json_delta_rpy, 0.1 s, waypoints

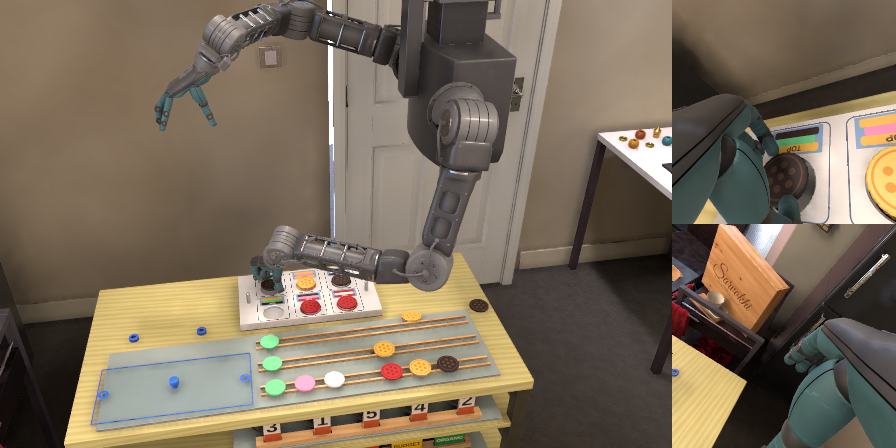R 637 -9 488, 0 0 -100, 100 0 0, 96, tips 15 -12 123, 21 106 124, 4 106 125, -13 107 122. L 474 58 31, 0 1 -100, -49 87 1, 27, tips 16 -19 107, 16 -77 108, 6 -44 65, -10 -42 58. Base. Camera 512 1425 1095, -13 -83 -54, -99 16 -1

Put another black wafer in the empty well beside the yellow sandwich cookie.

{"right": {"position": {"x": -0.2, "y": -0.3, "z": -0.2}}, "left": {"position": {"x": -1.2, "y": 1.7, "z": -6.1}, "rotation": {"roll": -0.1, "pitch": 0.0, "yaw": 0.3}, "grip": 0.24, "thumb": {"thumb_x": 0.3, "thumb_y": -2.3, "thumb_z": -0.6}, "index": {"index_x": -0.3, "index_y": 3.8, "index_z": -0.7}, "middle": {"middle_x": 0.0, "middle_y": 1.0, "middle_z": 0.8}, "ring": {"ring_x": 0.0, "ring_y": 0.9, "ring_z": 0.8}}, "base": {"forward": -0.4, "left": 0.0, "turn_left": 0.0}}
